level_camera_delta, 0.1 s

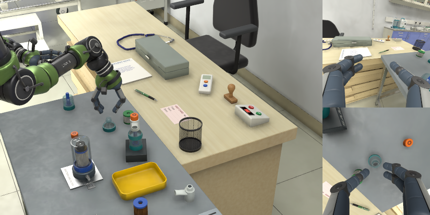R -201 888 1408, -9 100 0, -100 -9 3, 31, tips 0 -24 145, 12 24 146, -12 23 147. L -426 866 1742, 97 21 13, 13 0 -99, 61, tips 0 40 145, 12 -38 147, -12 -38 147. Camera 976, -1 53 85, 100 1 0

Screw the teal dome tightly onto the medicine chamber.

R501518500500500500501t500500500i500500500m500500500 L500500500500500500501t500501500i500500500m500500500
